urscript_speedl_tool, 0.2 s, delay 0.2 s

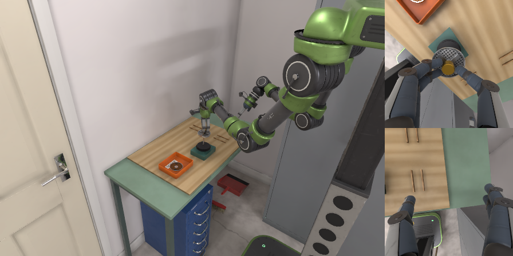R 324 771 1397, -26 91 33, 62 -11 78, 126, tips 0 -75 145, 12 74 147, -12 74 146. L 81 765 1206, 0 100 -1, -15 1 99, 25, tips 0 22 145, 12 -21 147, -12 -21 147. Base. Camera 1795, 1 53 85, 100 -2 0

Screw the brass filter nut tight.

speedl(in_tool([0.000, 0.000, 0.000, 0.00, 0.00, 0.00]), a=5) # right
rq_move(0) # right
set_thumb([0.000, 0.000, 0.000]) # right
set_index([0.000, 0.000, 0.000]) # right
set_middle([0.000, 0.000, 0.000]) # right
speedl(in_tool([0.000, 0.000, 0.000, 0.01, 0.00, -0.02]), a=5) # left
rq_move(204) # left
set_thumb([0.000, 0.000, 0.000]) # left
set_index([0.000, 0.000, 0.000]) # left
set_middle([0.000, 0.000, 0.000]) # left
set_base([0.000, 0.000, 0.00])
